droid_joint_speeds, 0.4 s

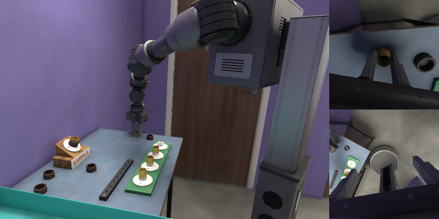R joints 150 25 -138 117 -52 41 -172, 453 -239 485, 0 0 -100, -26 -97 0, 110. L joints 73 -3 -117 42 -60 7 65, 592 88 21, 0 0 -100, -97 -24 0, 28. Torso joints 859. Camera -242 795 453, 65 -72 -26, -74 -68 4

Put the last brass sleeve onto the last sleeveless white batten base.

[0.00, 0.00, 0.00, 0.00, 0.00, 0.00, 0.00, 0.00, 0.02, 0.02, 0.02, 0.06, -0.02, -0.02, 0.02, 1.00, 0.000]
